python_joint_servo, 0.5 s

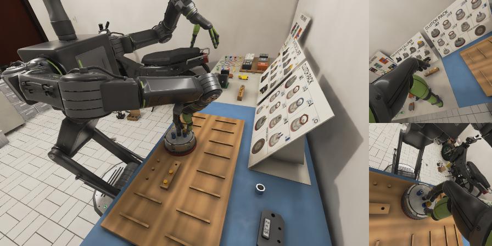R joints 96 21 -108 65 -43 89 71, 480 -92 105, 2 0 -100, -84 54 -1, 23, tips 15 28 125, 24 65 125, 7 66 126, -10 40 66, -22 39 59. L joints 91 58 -56 105 73 -97 40, 496 292 317, 0 0 -100, -100 0 0, 96, tips 15 12 123, 21 -106 124, 4 -106 125, -13 -107 122, -28 -104 102. Torso joints 375. Base. Camera 624 -566 505, -23 77 -60, 97 24 -7
right.servo_j([1.674, 0.366, -1.878, 1.133, -0.757, 1.553, 1.231])
right.gripper.move(0.023)
right.move_thumb(0.015, 0.028, 0.125)
right.move_index(0.024, 0.065, 0.125)
right.move_middle(0.007, 0.066, 0.126)
right.move_ring(-0.010, 0.040, 0.066)
right.move_little(-0.022, 0.039, 0.059)
left.servo_j([1.596, 1.020, -0.977, 1.840, 1.282, -1.696, 0.707])
left.gripper.move(0.096)
left.move_thumb(0.015, 0.012, 0.123)
left.move_index(0.021, -0.106, 0.124)
left.move_middle(0.004, -0.106, 0.125)
left.move_ring(-0.013, -0.107, 0.122)
left.move_little(-0.028, -0.104, 0.102)
torso.move(0.375)
base.move(0.000, 0.000, 0.000)

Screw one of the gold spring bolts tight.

right.servo_j([1.698, 0.094, -1.938, 1.042, -1.099, 1.946, 0.307])
right.move_middle(0.006, 0.066, 0.126)
right.move_ring(-0.010, 0.040, 0.065)
right.move_little(-0.021, 0.039, 0.059)
left.servo_j([1.595, 1.021, -0.976, 1.843, 1.282, -1.695, 0.709])
